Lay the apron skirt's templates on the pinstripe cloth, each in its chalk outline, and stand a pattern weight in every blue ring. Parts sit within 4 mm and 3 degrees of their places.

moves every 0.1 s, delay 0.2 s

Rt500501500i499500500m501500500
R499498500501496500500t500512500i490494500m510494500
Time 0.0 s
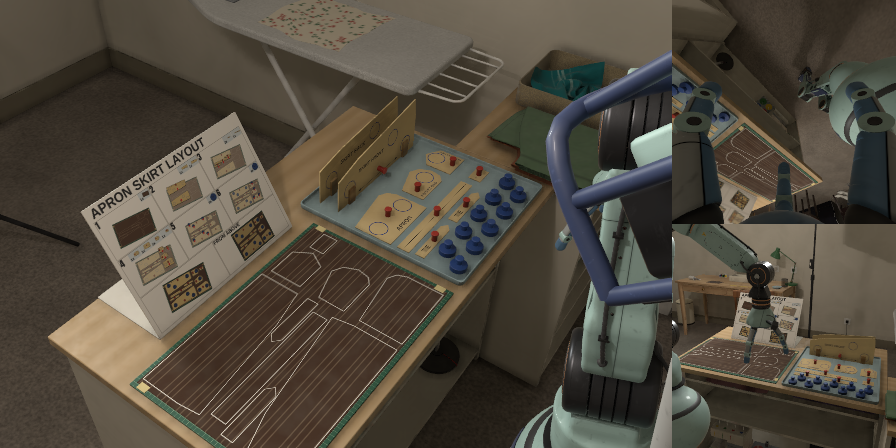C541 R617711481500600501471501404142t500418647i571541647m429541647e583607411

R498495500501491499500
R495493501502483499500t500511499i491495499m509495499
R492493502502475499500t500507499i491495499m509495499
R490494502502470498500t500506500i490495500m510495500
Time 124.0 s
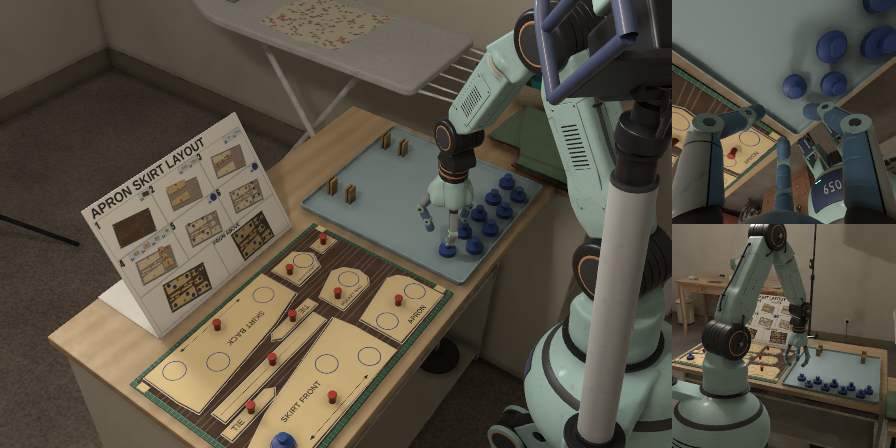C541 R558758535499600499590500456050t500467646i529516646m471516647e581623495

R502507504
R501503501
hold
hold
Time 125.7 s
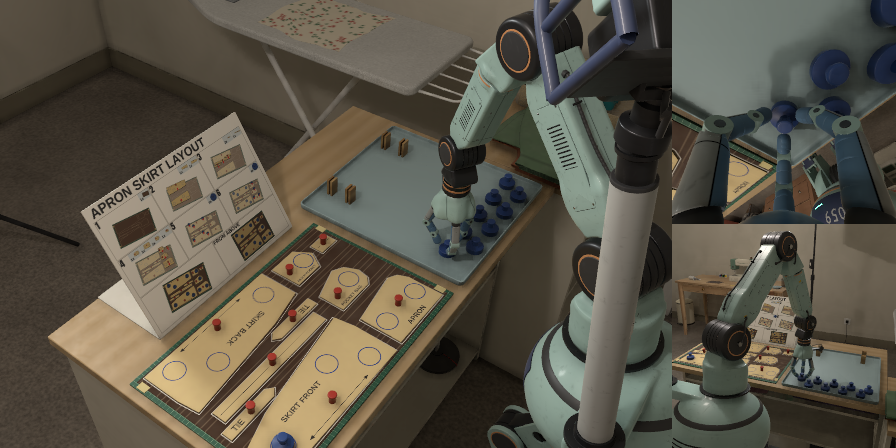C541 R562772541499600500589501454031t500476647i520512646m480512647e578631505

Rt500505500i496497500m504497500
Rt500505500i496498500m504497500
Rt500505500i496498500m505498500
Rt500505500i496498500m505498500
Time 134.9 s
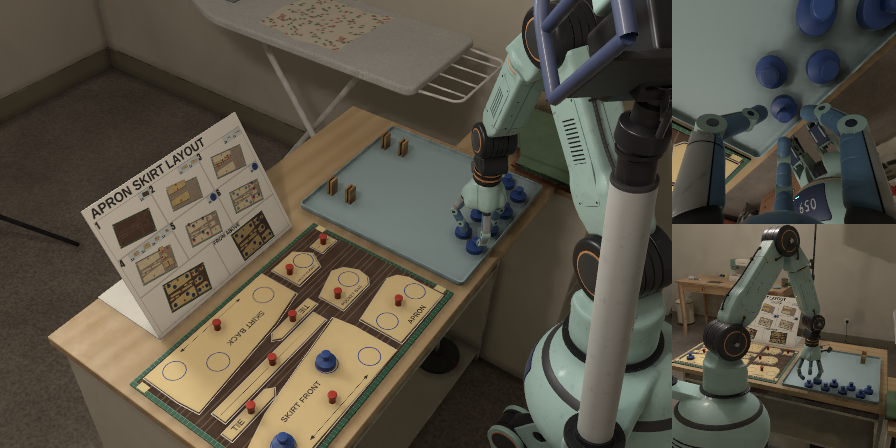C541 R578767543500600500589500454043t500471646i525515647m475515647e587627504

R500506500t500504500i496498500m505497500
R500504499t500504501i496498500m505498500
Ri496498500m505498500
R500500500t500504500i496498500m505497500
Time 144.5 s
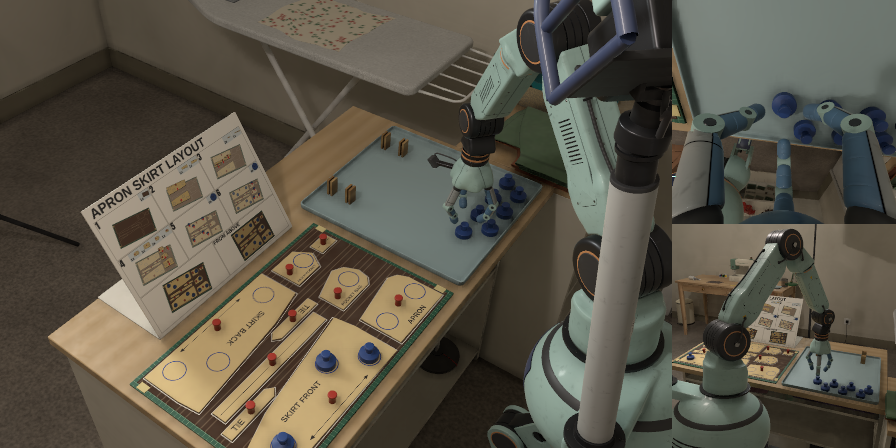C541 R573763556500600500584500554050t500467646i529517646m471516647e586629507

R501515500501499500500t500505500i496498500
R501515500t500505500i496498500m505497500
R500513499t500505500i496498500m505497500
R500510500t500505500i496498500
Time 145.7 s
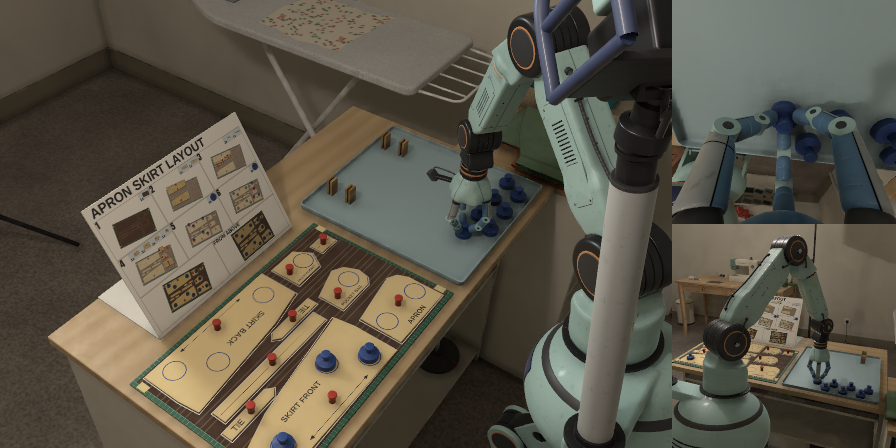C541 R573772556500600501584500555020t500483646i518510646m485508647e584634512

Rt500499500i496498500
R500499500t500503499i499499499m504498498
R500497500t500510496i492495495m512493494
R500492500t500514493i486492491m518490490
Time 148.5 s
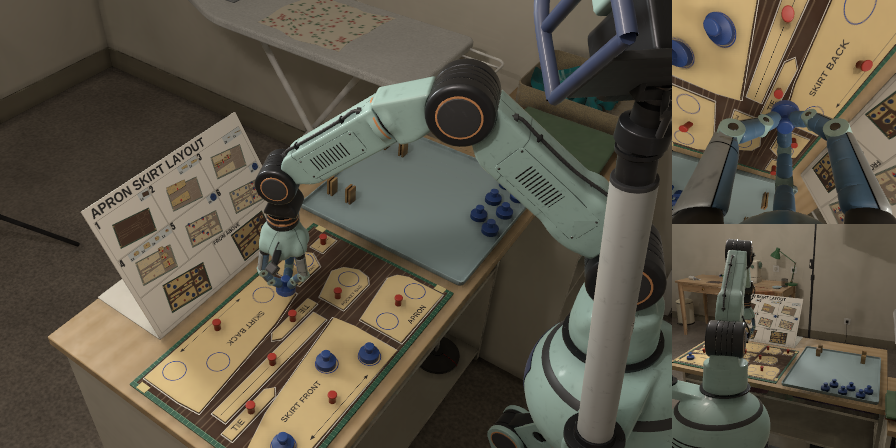C541 R471750489498600499421499561011t500487646i513507646m490507647e545639475

R449503468503481505500
R449505467503483506500
R450507468502485508500
R454508471502488508500
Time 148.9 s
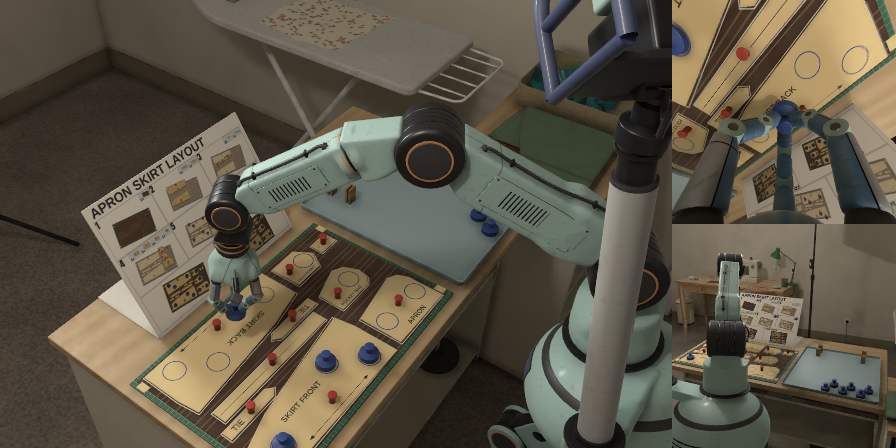C541 R448752475492600502406492533011t500487646i513507646m490507647e534653467

R458510474502490508500
R464514479502493508500t501516492i481490489m523488485
R471516483501496507500
R482518490500498505500
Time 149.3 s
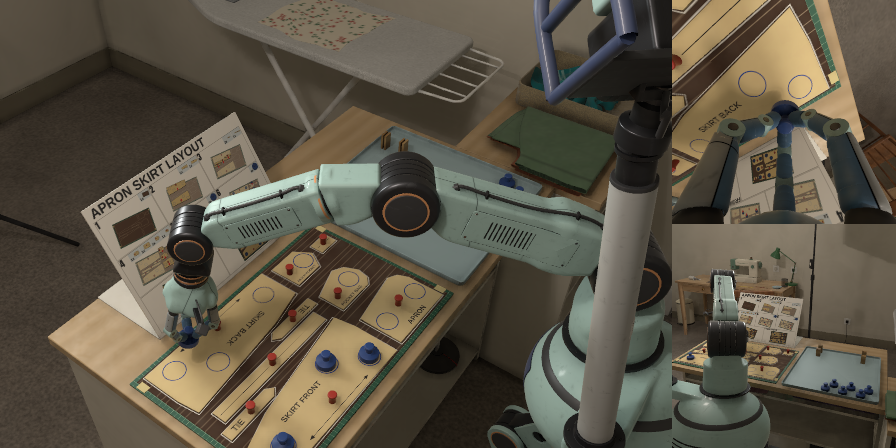C541 R428756462482598503403481515011t500487646i513507646m490507647e525670459

R491518495
R496513499
R498508500
R500504501
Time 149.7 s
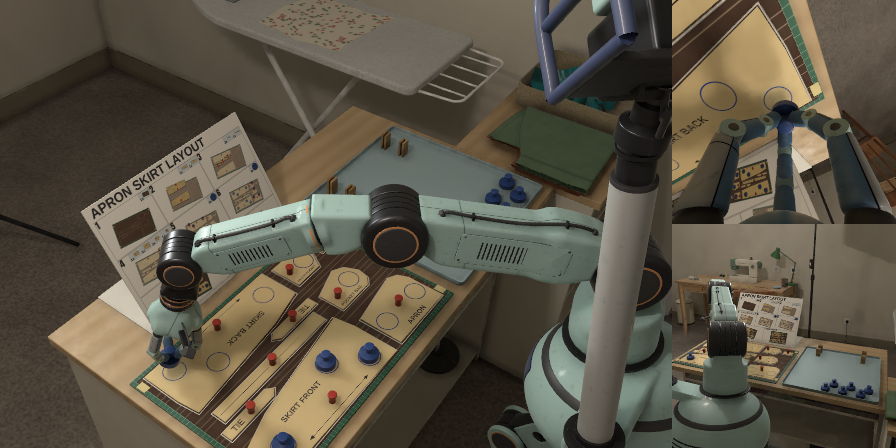C541 R421763458477597503404477512011t500488646i513508646m490507647e521683455

R500501501500500501500
hold
hold
hold
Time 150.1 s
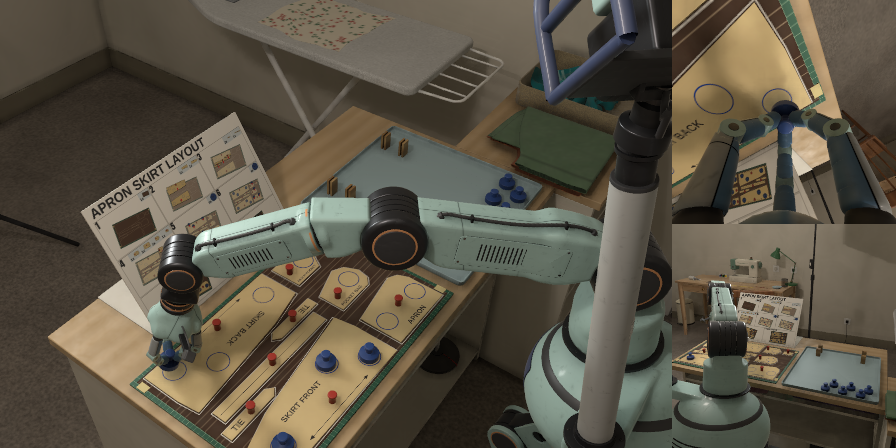C541 R421765458476597503404475512011t500488646i513508646m490507647e521684456

R501504500t501515492i480490488
R501508500t501515492
R501509500t501515491
R501508500t501515491
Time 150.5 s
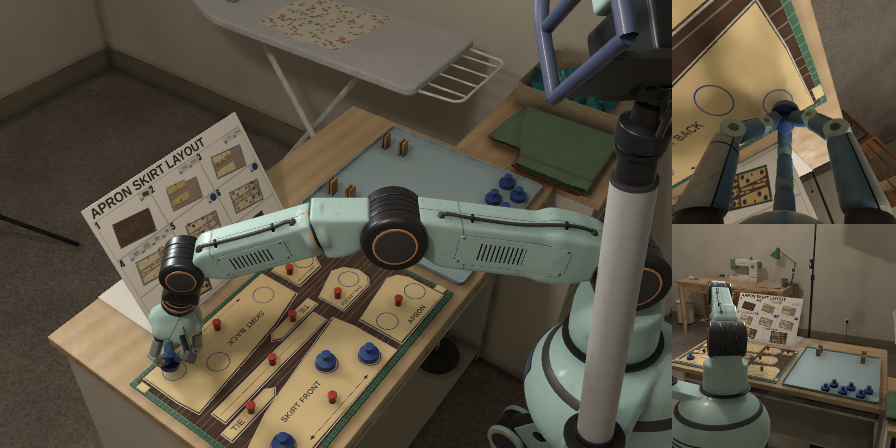C541 R421767458476597503404476512011t500488646i513508646m490507647e521684456

R501505500t501515491m523488484
R500503500t501515492
Rt501515492
Rt501515492
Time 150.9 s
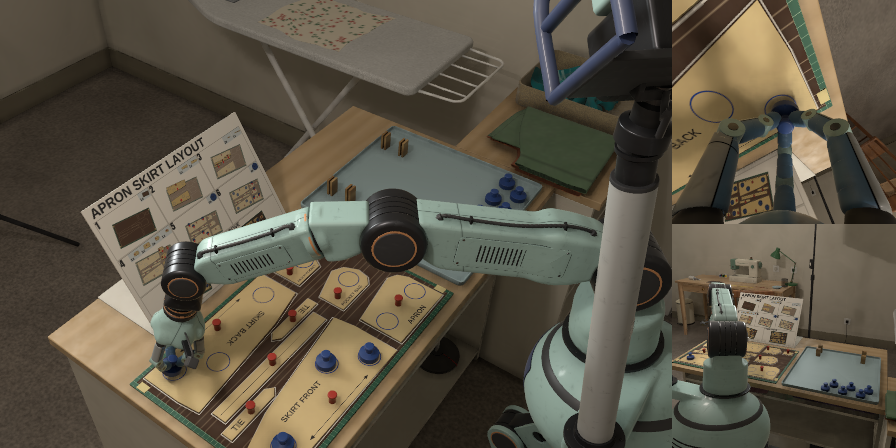C541 R421770458476597503404475512011t500488646i513508646m490507647e521686456

Rt501515492i480491488
Rt502515492
R500500500t501511495i485493492m518490489
Rt500504499i495497498m506497497
Rt500499500i501500500m499501500
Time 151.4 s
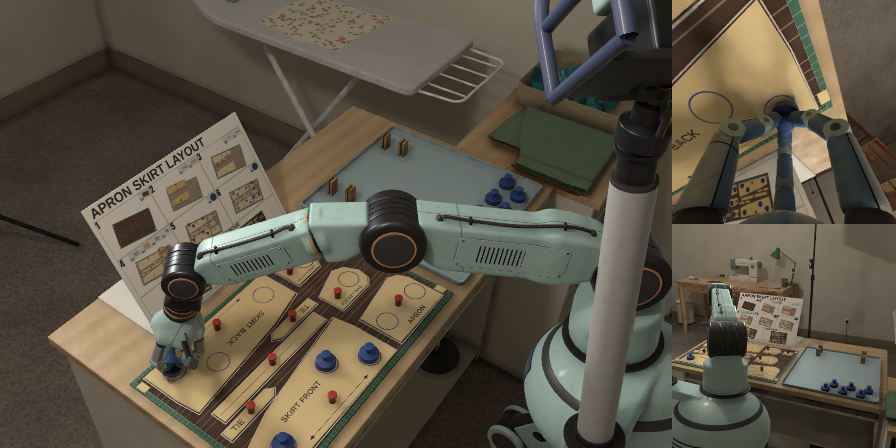C541 R421770458476597503404475512011t500488646i513508646m490507647e521686456

Rt500497500i503502500m497502500
Rt500495499i504502499m496502499
R501498500t500483499i515508499m484509499
R501496500t500481500i516509500m482509499
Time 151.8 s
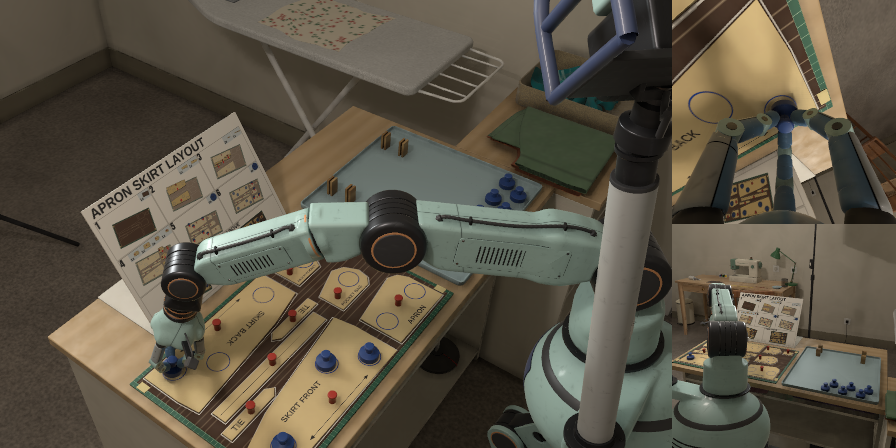C541 R421770458476597503404475512017t500485647i515509647m487509647e521686456

R500492500t500486500i511506500m487507500
R500487500t500495500i504502500
R503480501m499500500
R507474503500501499500
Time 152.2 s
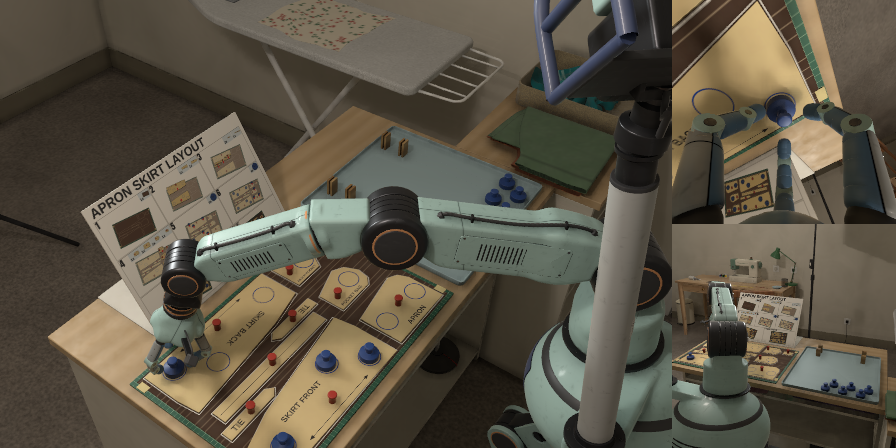C541 R421767458475597503404475512051t500467646i529517646m472517646e521684456

R520474511499502496500
R533478520499503493500
R543482526498504492500
R549486529498505492500
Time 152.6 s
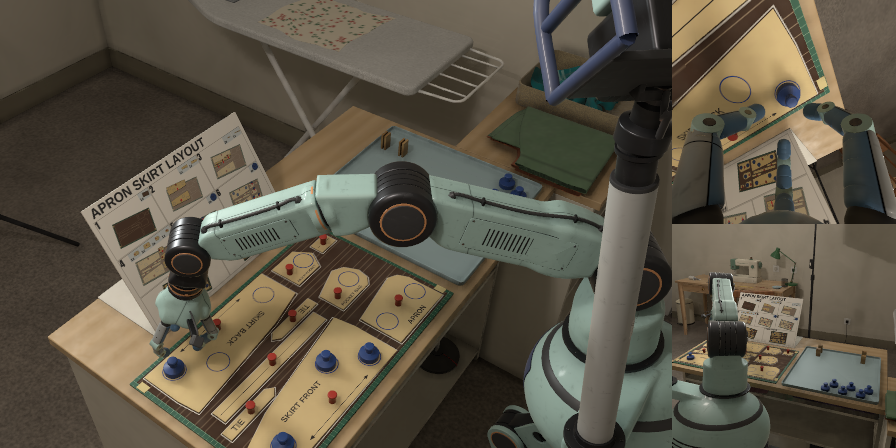C541 R426758460478597503404477514051t500467646i529516646m471517646e524673457

R552489531498506492500
R553492532497508493500
R553495532497509493500
R554496533497509494500
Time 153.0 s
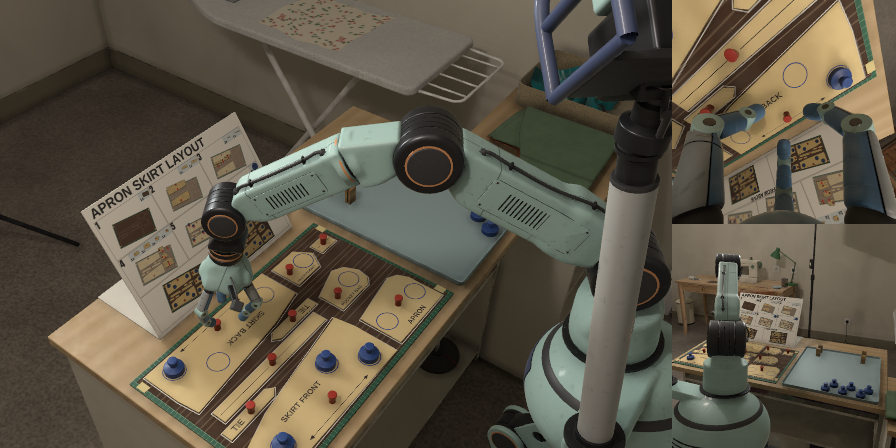C541 R446752472488599501403488521051t500467646i529516646m471516646e533653465

R554496533497510495500
R554497532497512496500
R554498533497513496500
R553499532498513497500
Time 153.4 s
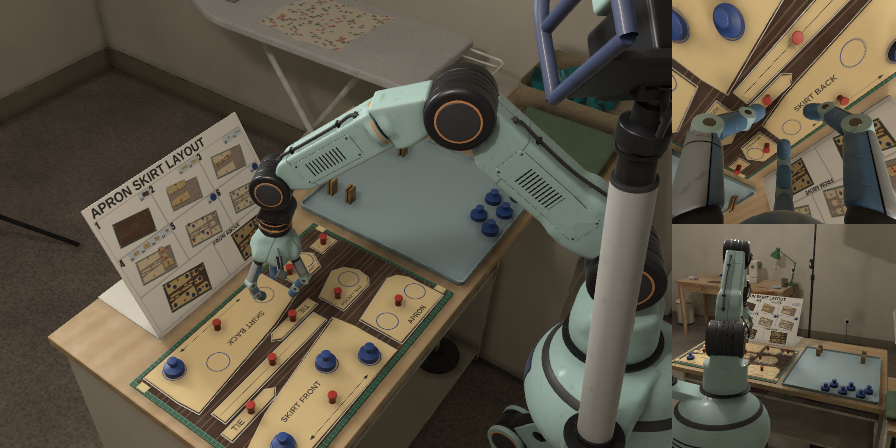C541 R469750486495600498406496535051t500467646i529516646m471516646e544640472

R553499532498514497500
R553499532498515498500
R553500532499515498500
R552500532500516499500
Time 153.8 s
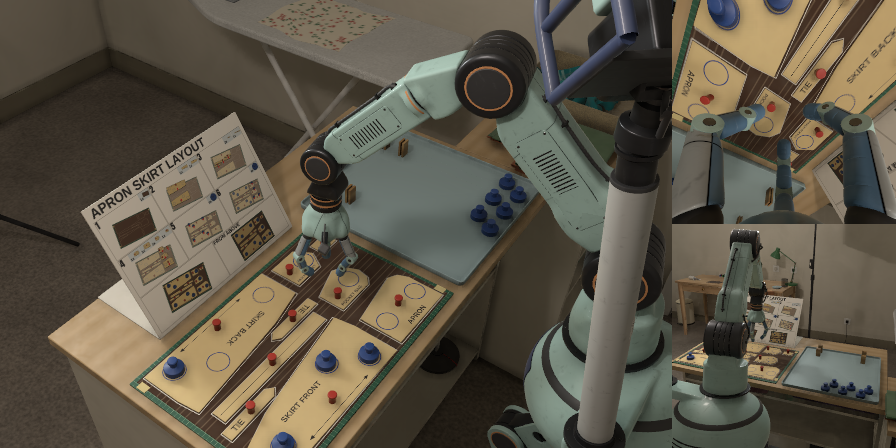C541 R496749502498600494417501556051t500467646i529516646m471516646e557630479

R553500532500517499500
R552501531500517499500
R552502531501519499500
R552502531501519499500
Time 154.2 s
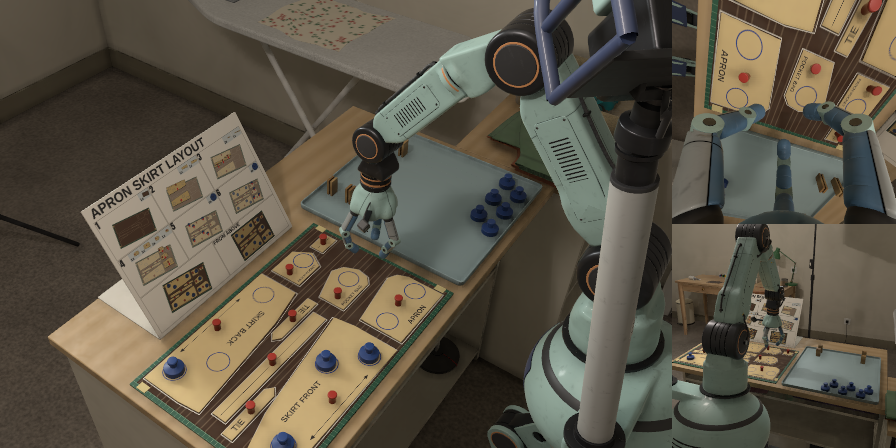C541 R519749516497600494433502574051t500467646i529516646m471516646e569624484

R551502530501519499500
R551504531502519499500
R552505531503520499500
R551505530503519499500
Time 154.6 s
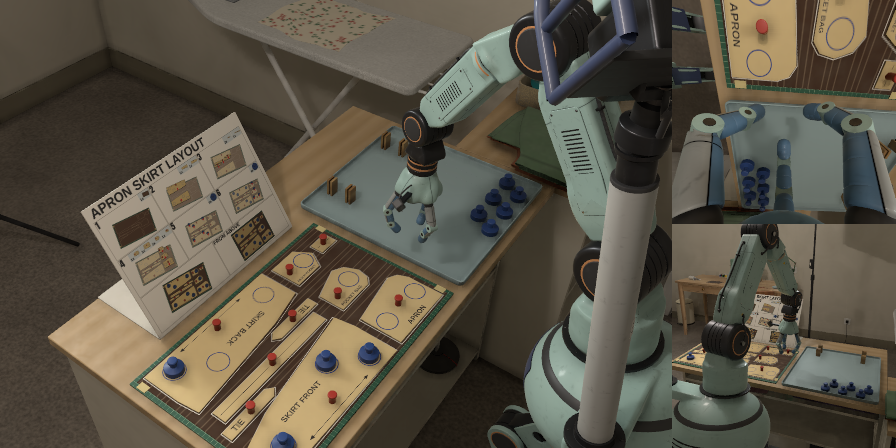C541 R542750530495600496458502591051t500467646i529516646m471516646e578621488

R552506531502519498500
R551508531502519498500
R546510528502516498500
R543511526502515498500
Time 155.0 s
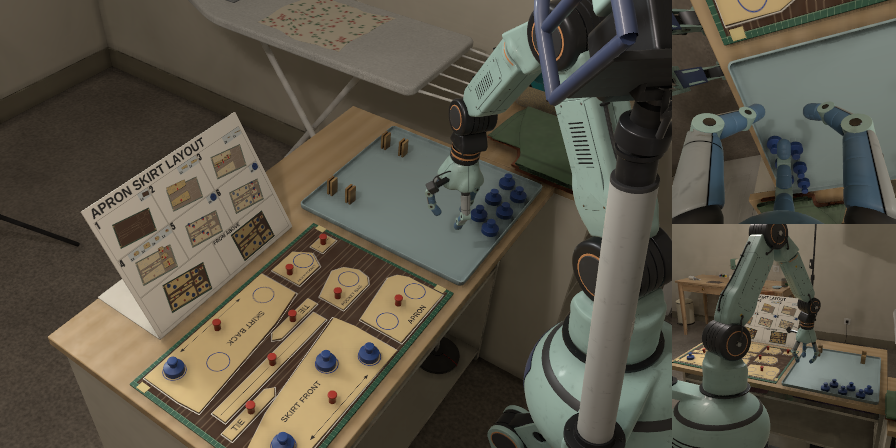C541 R565752544496600500486500599051t500467646i529516646m471516646e586620493

R536512522501512498500
R530514519500510498500
R522514514499507498500
R515514510499504498500
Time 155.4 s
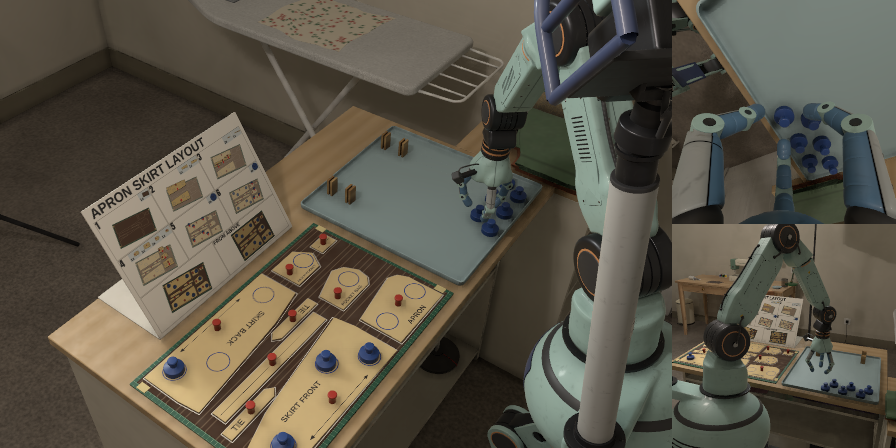C541 R583757554498600502506498600051t500467646i529516646m471516646e592623501

R508511505499502499500
R503508502
R501504501500500499500
hold
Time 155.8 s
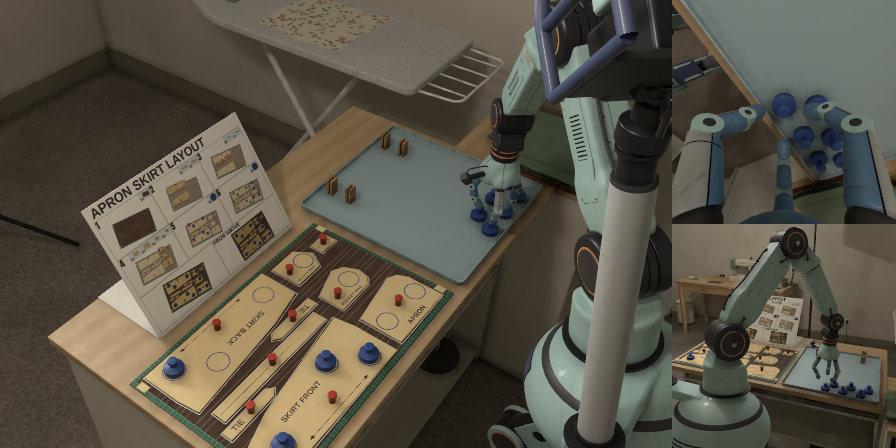C541 R589763558499600500512500599051t500467646i529516646m471516646e593628508

hold
hold
hold
R500505500t500504500i496498500m504498500
R500511500501500500500
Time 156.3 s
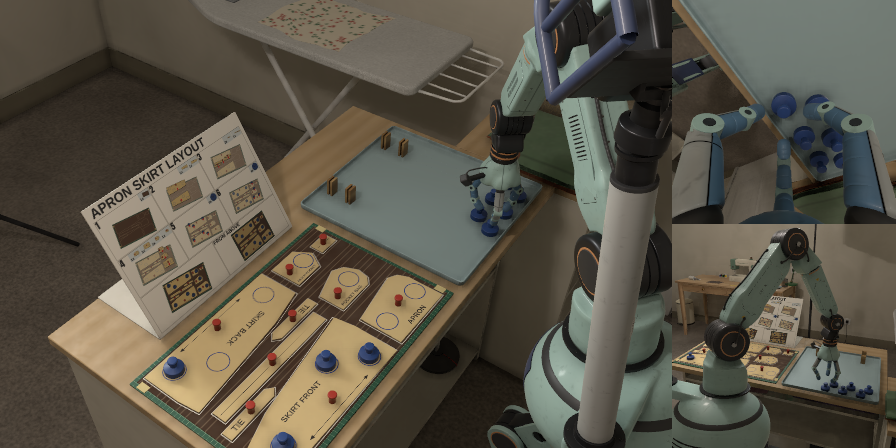C541 R589763558500600500512500599051t500467646i529516646m471516646e593628509

R500514500t500504500m504498500
R500515500t500504500i496498500m504498500
R500513500t500504500m504498500
R500510500t500504500i497498500m504498500
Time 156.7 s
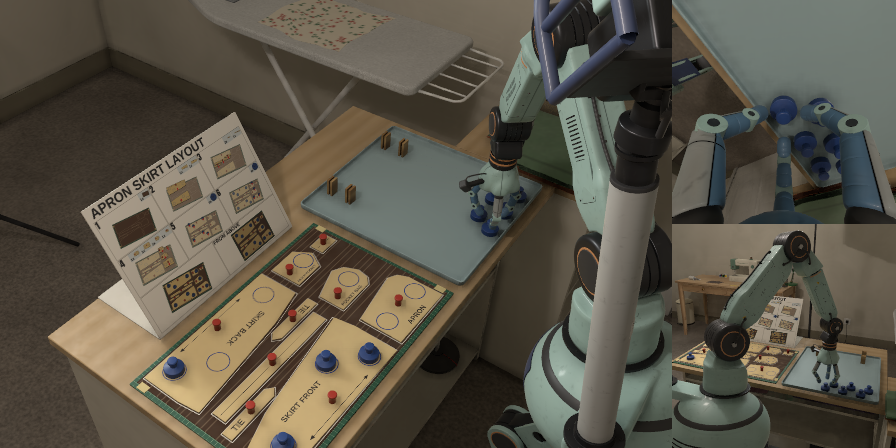C541 R589768558500600501512499599042t500471646i525515646m475515646e593631511

R500506500t500504500i497498500m504498500
R500503500t500504500i497498500m504498500
Rt500504500i497498500m504498500
Rt500504500i496498500m504497500
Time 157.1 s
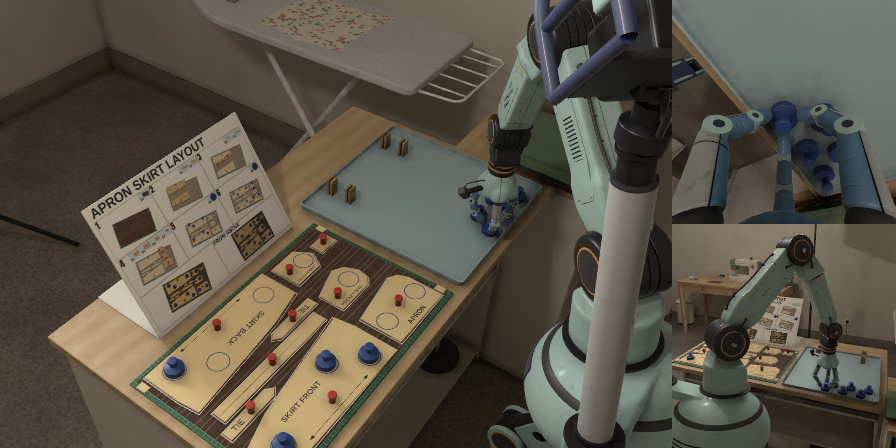C541 R589772558500600501512499599033t500476646i522512646m479512646e592633514

Rt500504500m504497500
Rt500504500i496498500m504497500
Rt500504500i496498500m504498500
Rt500504500m504498500
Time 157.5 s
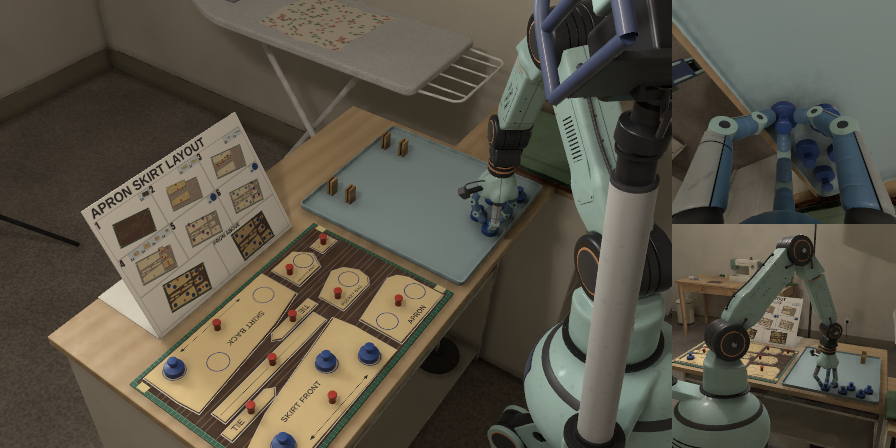C541 R589772558500600501512499599023t500481646i518510646m484509646e592633514

Rt500504500i496498500m504498500
Rt500504500i496498500m501500500
R500499500t500499500
R500497500i496498500m500500499
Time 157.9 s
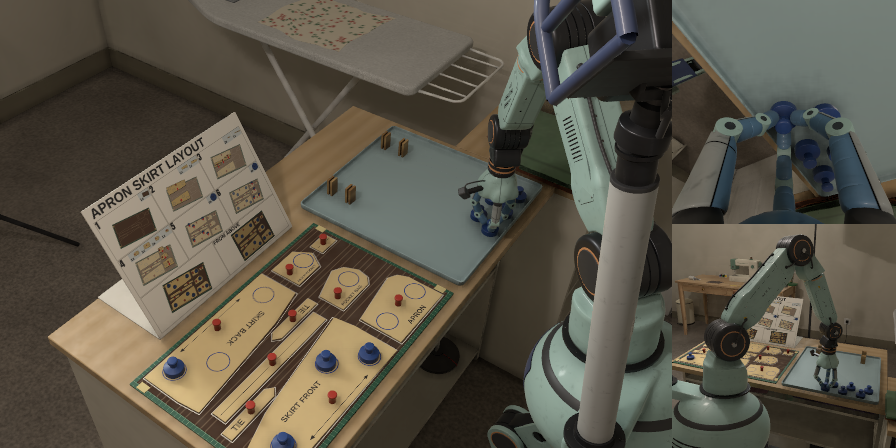C541 R589772558500600501512499599016t500485646i515509646m486508647e592633514

R500493500t500505498i495497498m507495497
R500489500t500512495i488493493m515491492
R498483498t500514494i487492491m517490491
R494476496500499499500m515491491
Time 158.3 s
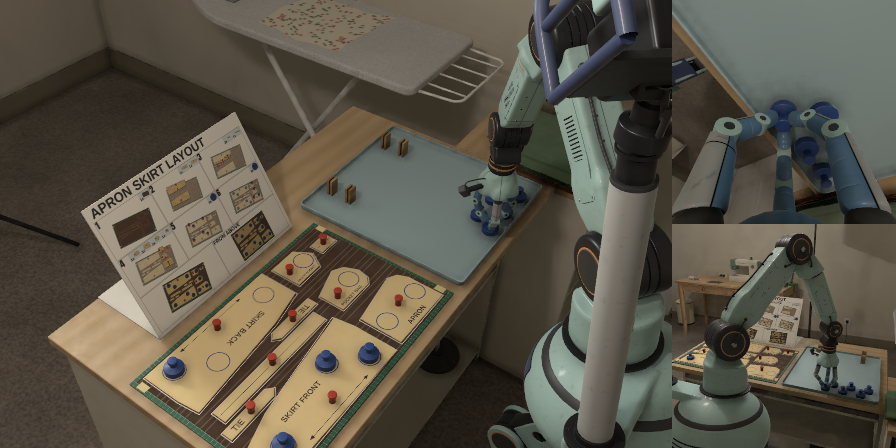C541 R589770558500600501512499599015t500484647i512507647m487508647e592632513

R483475489500497499500t500514493i485491490m517489490
R471478481500494500500t500515492i483490489m518488488
R460483474500491500500t500517491i482489488m520487487
R453486470500490500500
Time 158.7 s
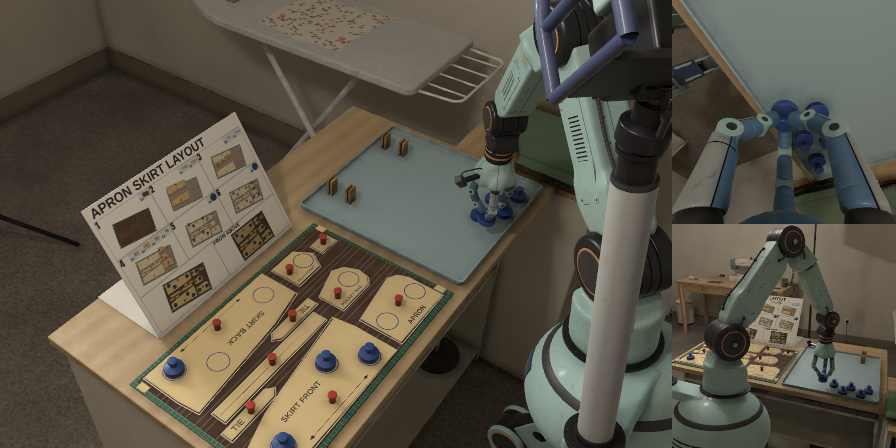C541 R584761555501600501509499600012t500486647i512507646m488508647e592627506

R450489468499488500500
R451492468499486500500
R450494468499484501500
R449495468499483501500
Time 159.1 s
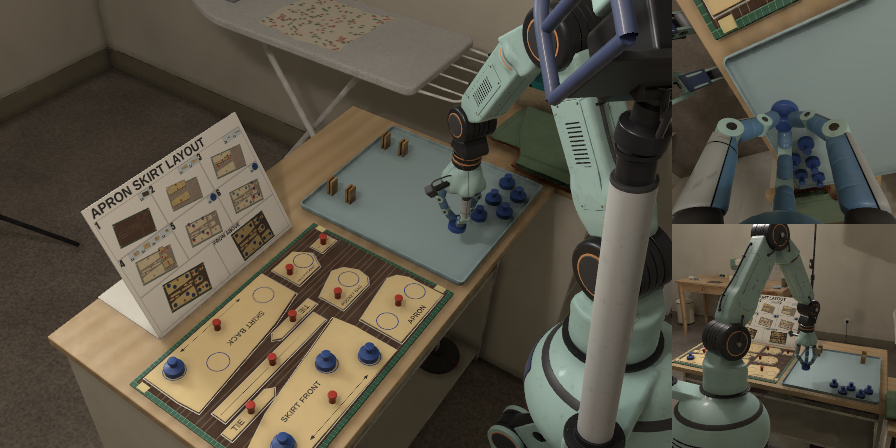C541 R563755541501600501492499600012t500486646i512507646m488508646e585622495

R449496468499482500500
R448496468499481500500
R449497468499481501500
R450498468499481501500
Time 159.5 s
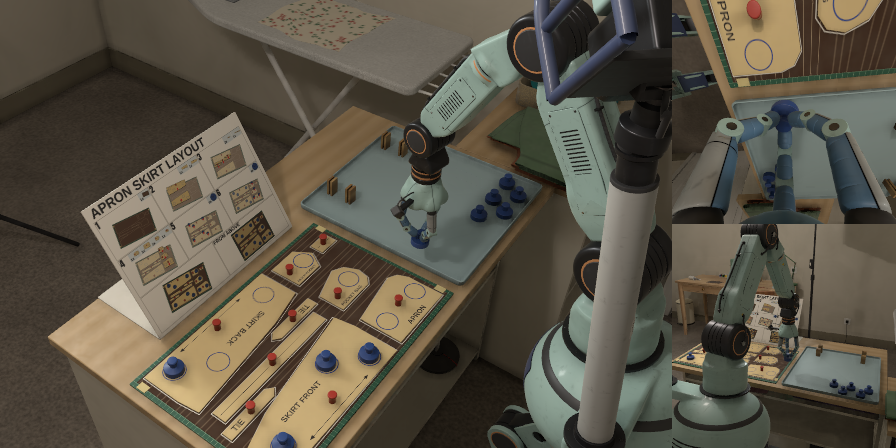C541 R541753527501600501466499594012t500486646i512507646m488508646e577621488

R449498468499480501500
R449498468499479501500
R449499468499479501500
R449500468499480501500
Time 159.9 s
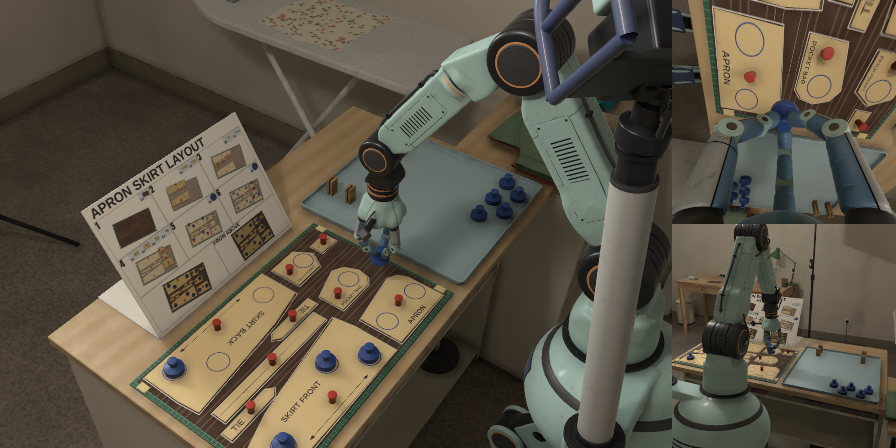C541 R518752512501600501440500580012t500486646i512507646m488508646e569623482

R449501468499481501500
R449501468499481501500
R449501467499481500500i482490489m519486487
R448502467500482500500
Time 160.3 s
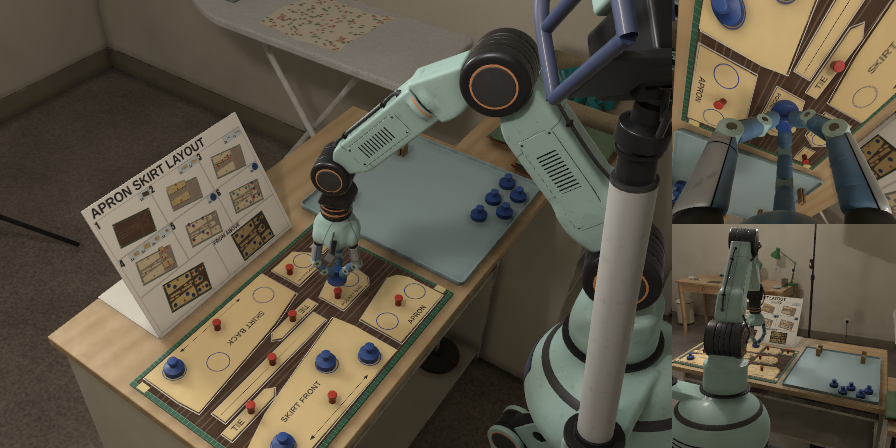C541 R499752500501600501421500561012t500486646i512507646m488508646e558629478

R449503468500483501500
R450503469499485501500
R450505469499486501500
R450507468499487501500
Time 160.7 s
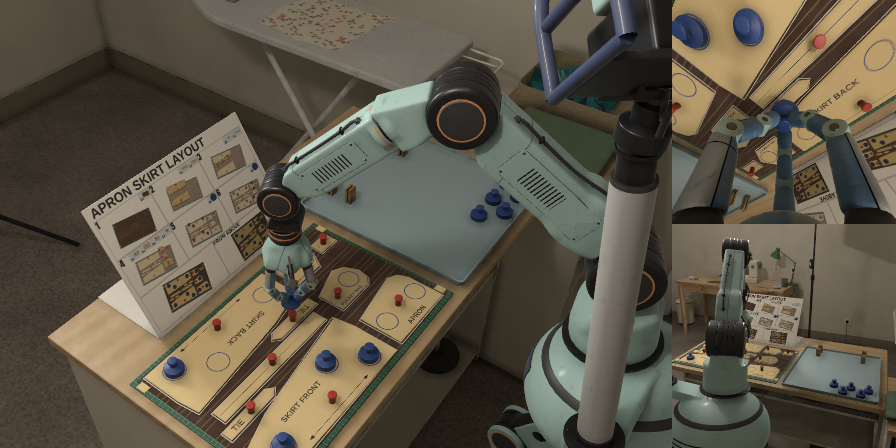C541 R473753483501600501406501534012t500486646i512507646m488508646e545639472

R453509471500490501500
R458510474500492501500
R465512478500495501500
R471515482500497501500
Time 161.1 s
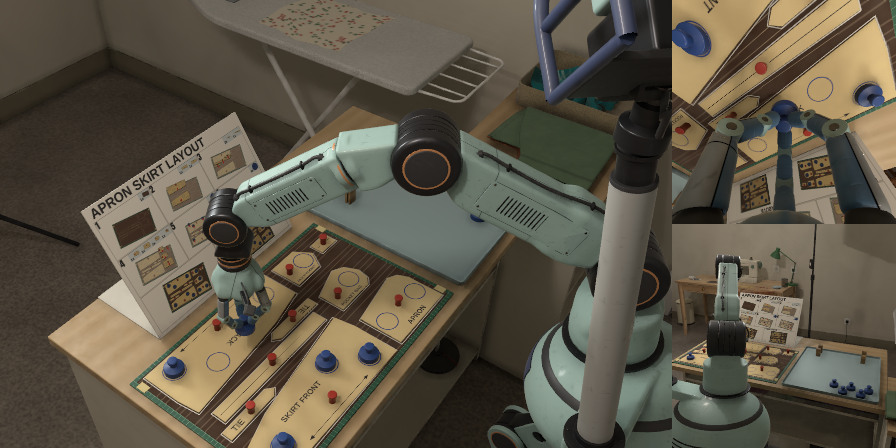C541 R452756470501600500402501517012t500486646i512507646m488508646e532655465

R481517489
R490518495500499501500
R496514498
R499509499
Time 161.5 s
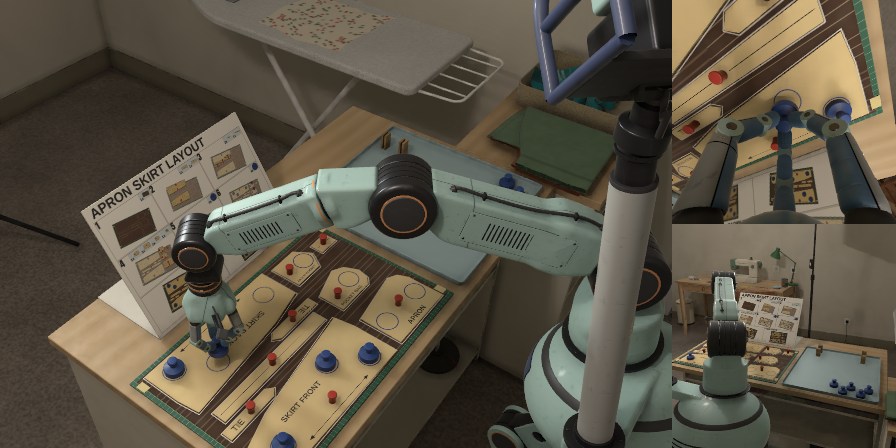C541 R442763463501600500401501513012t500486646i512507646m488508646e524672460

R500504500
hold
hold
hold
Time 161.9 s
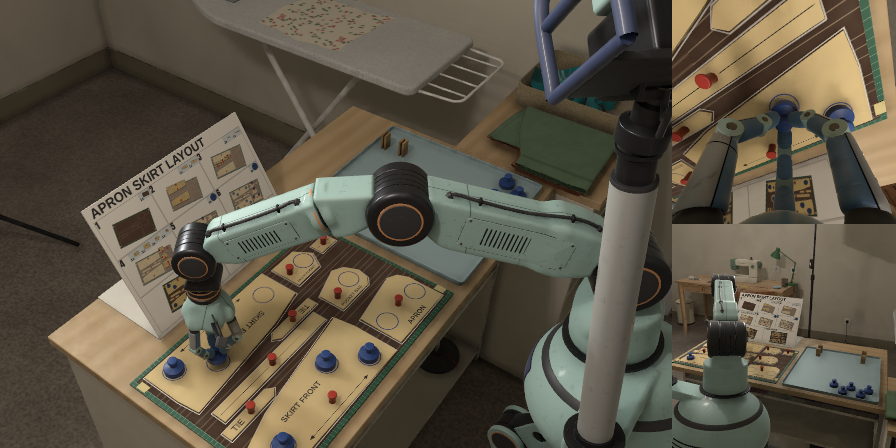C541 R441767463500600500401500513012t500486646i512507646m488508646e523675460

hold
R500503500
R500507500
R500508500
R500506500
R500503500
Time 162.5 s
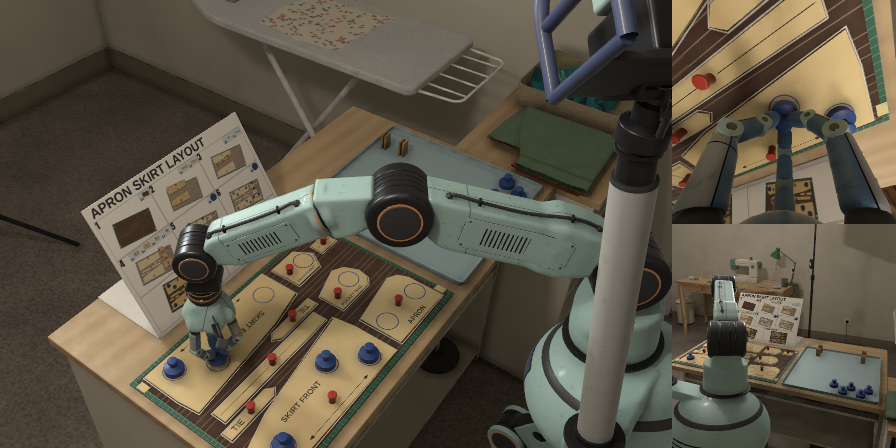C541 R441768463500600500401500513012t500486646i512507646m488508646e523676460

R500502500
hold
hold
R500501500t500513493i487493492m515489490
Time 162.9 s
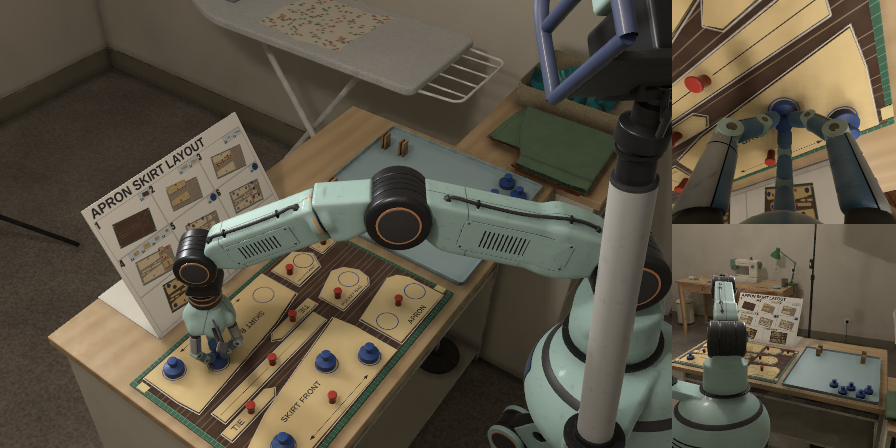C541 R441770463500600500401500513012t500486646i512507646m488508646e523677460

Rt500504498i495498498m505496497
Rt500499500i501500500m499500500
Rt500497500i503501500m497501500
R500499501t500495500i504502500m496502500
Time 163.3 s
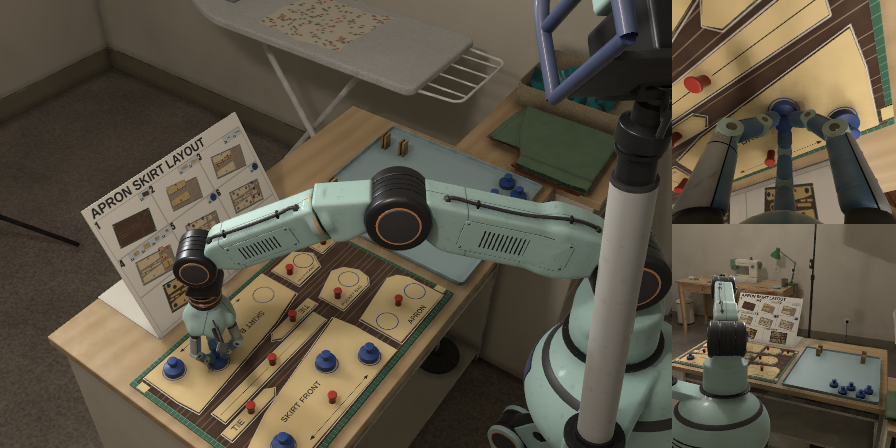C541 R441770463500600500401500513013t500486646i512507646m488508646e523678460

R500496500t500483500i515509500m485508500
R500491500t500483500i516509500m485508500
R501487500t500488500i512507500m488506500
R503480502500501500500i505503500
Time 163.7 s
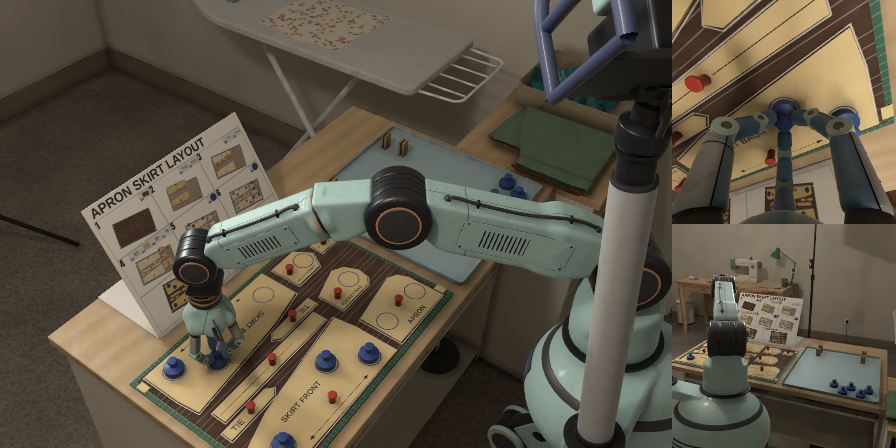C541 R441770463500600500401500513025t500479647i517510646m483511647e523677460

R506475504
R517475512500503500500
R529479521499505500500
R538483528499507500500
